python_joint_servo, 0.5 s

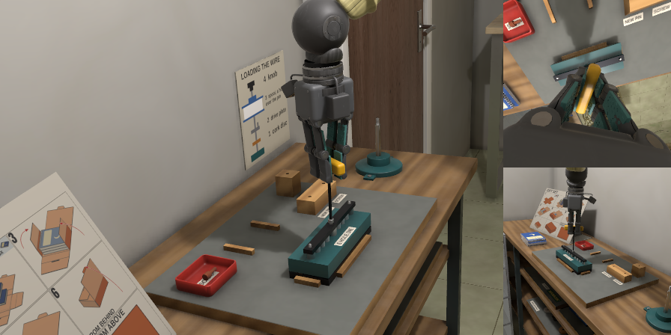R joints 155 15 38 117 -32 -56 86, 583 -19 184, 0 1 -100, -57 -82 -1, 15. Torso joints 519. Base. Camera 191 883 568, 48 -80 -36, -87 -48 -10
arm.servo_j([2.710, 0.261, 0.668, 2.034, -0.554, -0.976, 1.499])
arm.gripper.move(0.015)
torso.move(0.519)
base.move(0.000, 0.000, 0.000)

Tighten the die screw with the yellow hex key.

arm.servo_j([2.821, 0.104, 0.517, 2.040, -0.316, -0.884, 2.046])
arm.gripper.move(0.014)
